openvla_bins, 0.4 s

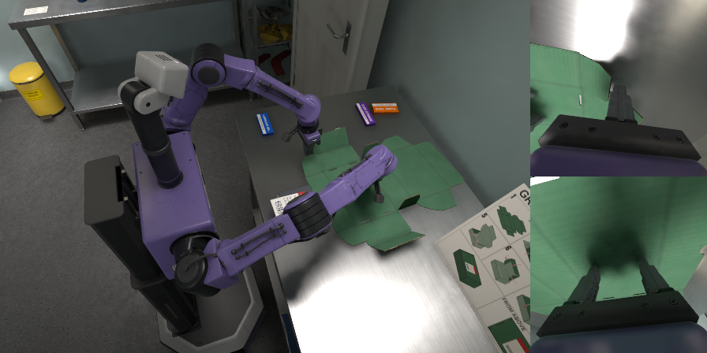R 317 36 1186, -7 39 92, -94 30 -19, 70. L 156 -93 1253, 10 58 81, -35 -74 58, 0. Base. Camera 1891, -2 -61 -80

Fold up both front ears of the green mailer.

128 130 131 128 128 128 190 136 137 101 125 129 127 0 128 128 128
